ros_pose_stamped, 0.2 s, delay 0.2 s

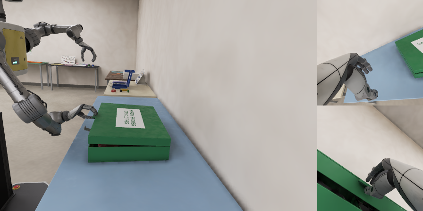R 542 -33 149, 92 1 -39, 39 1 92, 14, tips 16 35 135, 25 66 135, 6 66 135, -11 66 132. L 430 447 463, 0 -1 -100, -94 -34 0, 59, tips 12 -13 134, 25 -88 135, 7 -89 135, -11 -89 131. Base. Camera 709 -1222 557, 19 95 -26, 98 -18 8
right_pose: {position: {x: 0.5419, y: -0.0331, z: 0.1494}, orientation: {x: 0.586, y: 0.592, z: 0.392, w: 0.390}}
right_gripper: {position: 0.0144}
right_thumb: {thumb_x: 0.0160, thumb_y: 0.0354, thumb_z: 0.1347}
right_index: {index_x: 0.0246, index_y: 0.0658, index_z: 0.1354}
right_middle: {middle_x: 0.0063, middle_y: 0.0661, middle_z: 0.1351}
right_ring: {ring_x: -0.0109, ring_y: 0.0661, ring_z: 0.1318}
left_pose: {position: {x: 0.4299, y: 0.4473, z: 0.4633}, orientation: {x: 0.818, y: -0.575, z: 0.003, w: 0.001}}
left_gripper: {position: 0.0588}
left_thumb: {thumb_x: 0.0125, thumb_y: -0.0135, thumb_z: 0.1341}
left_index: {index_x: 0.0247, index_y: -0.0881, index_z: 0.1352}
left_middle: {middle_x: 0.0066, middle_y: -0.0888, middle_z: 0.1354}
left_ring: {ring_x: -0.0112, ring_y: -0.0890, ring_z: 0.1312}
base: {forward: 0.0000, left: 0.0000, turn_left: 0.000}

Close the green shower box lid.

right_pose: {position: {x: 0.5407, y: -0.0330, z: 0.1340}, orientation: {x: 0.580, y: 0.585, z: 0.402, w: 0.399}}
right_gripper: {position: 0.0006}
right_thumb: {thumb_x: 0.0171, thumb_y: 0.0417, thumb_z: 0.1325}
right_index: {index_x: 0.0249, index_y: 0.0653, index_z: 0.1360}
right_middle: {middle_x: 0.0063, middle_y: 0.0659, middle_z: 0.1351}
left_pose: {position: {x: 0.4297, y: 0.4473, z: 0.4633}, orientation: {x: 0.818, y: -0.575, z: 0.003, w: 0.001}}
left_gripper: {position: 0.0585}
left_thumb: {thumb_x: 0.0127, thumb_y: -0.0137, thumb_z: 0.1340}
left_index: {index_x: 0.0249, index_y: -0.0875, index_z: 0.1353}
left_middle: {middle_x: 0.0065, middle_y: -0.0890, middle_z: 0.1354}
left_ring: {ring_x: -0.0112, ring_y: -0.0891, ring_z: 0.1312}
base: {forward: -0.0002, left: 0.0000, turn_left: 0.000}
